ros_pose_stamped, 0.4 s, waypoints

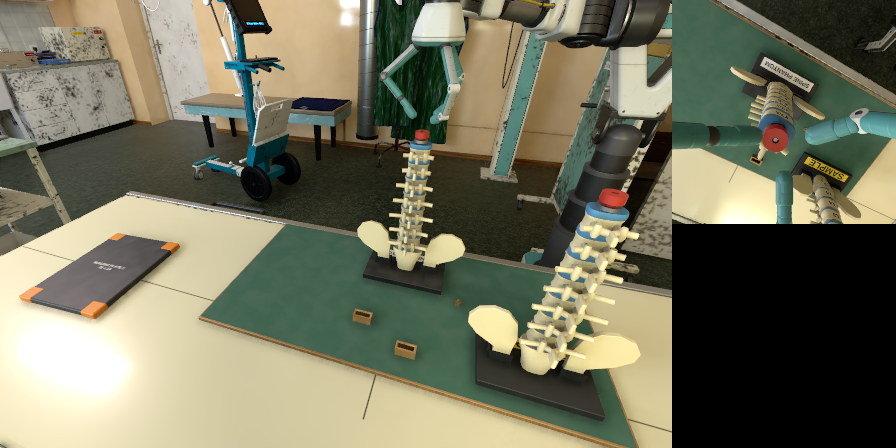R 595 -540 1080, -1 0 -100, 2 100 0, 41, tips 0 -27 168, 23 13 168, -23 14 168. Base. Camera 1246 -485 1253, -80 -30 -52, -34 94 -1
pose: {position: {x: 0.5948, y: -0.5395, z: 1.0795}, orientation: {x: -0.012, y: -1.000, z: -0.002, w: 0.004}}
gripper: {position: 0.0407}
thumb: {thumb_x: 0.0000, thumb_y: -0.0267, thumb_z: 0.1676}
index: {index_x: 0.0230, index_y: 0.0135, index_z: 0.1676}
middle: {middle_x: -0.0232, middle_y: 0.0138, middle_z: 0.1676}
base: {forward: 0.0000, left: 0.0000, turn_left: 0.000}

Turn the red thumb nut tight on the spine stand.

pose: {position: {x: 0.6016, y: -0.5446, z: 1.0502}, orientation: {x: 0.054, y: -0.999, z: 0.002, w: 0.002}}
gripper: {position: 0.0341}
thumb: {thumb_x: 0.0000, thumb_y: -0.0223, thumb_z: 0.1656}
index: {index_x: 0.0184, index_y: 0.0103, index_z: 0.1656}
middle: {middle_x: -0.0185, middle_y: 0.0106, middle_z: 0.1656}
base: {forward: 0.0001, left: 0.0001, turn_left: 0.000}
